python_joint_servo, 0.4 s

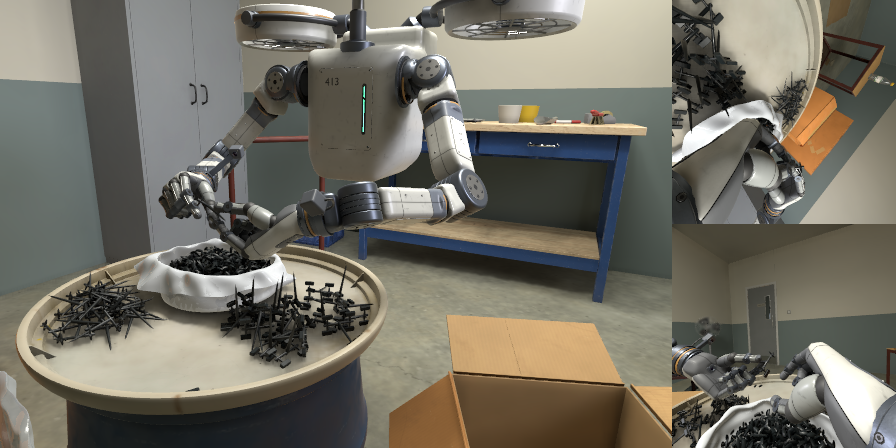R joints 5 47 -29 113 -139 4 -139, 467 -79 791, 39 76 -52, 82 -3 57, 14, tips 15 26 124, 15 67 125, 7 43 74, -10 40 66, -22 39 60. L joints 30 24 -28 80 99 -59 91, 503 -10 813, 4 -94 33, -33 30 89, 0, tips 16 -39 124, 16 -55 125, 6 -44 68, -10 -42 60, -22 -40 55. Torso joints 427. Camera 999 457 972, -85 -45 -26, -47 88 1
right.servo_j([0.080, 0.814, -0.508, 1.966, -2.425, 0.075, -2.427])
right.gripper.move(0.014)
right.move_thumb(0.015, 0.026, 0.124)
right.move_index(0.015, 0.067, 0.125)
right.move_middle(0.007, 0.043, 0.074)
right.move_ring(-0.010, 0.040, 0.066)
right.move_little(-0.022, 0.039, 0.060)
left.servo_j([0.518, 0.416, -0.486, 1.404, 1.730, -1.036, 1.595])
left.gripper.move(0.000)
left.move_thumb(0.016, -0.039, 0.124)
left.move_index(0.016, -0.055, 0.125)
left.move_middle(0.006, -0.044, 0.068)
left.move_ring(-0.010, -0.042, 0.060)
left.move_little(-0.022, -0.040, 0.055)
torso.move(0.427)

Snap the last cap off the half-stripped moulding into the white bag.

right.servo_j([0.121, 0.828, -0.631, 1.851, -2.397, -0.282, -2.369])
right.gripper.move(0.015)
right.move_middle(0.006, 0.043, 0.074)
right.move_ring(-0.010, 0.041, 0.065)
right.move_little(-0.021, 0.039, 0.060)
left.move_thumb(0.016, -0.043, 0.123)
left.move_index(0.017, -0.051, 0.124)
left.move_middle(0.006, -0.043, 0.067)
left.move_ring(-0.010, -0.042, 0.059)
left.move_little(-0.021, -0.040, 0.054)
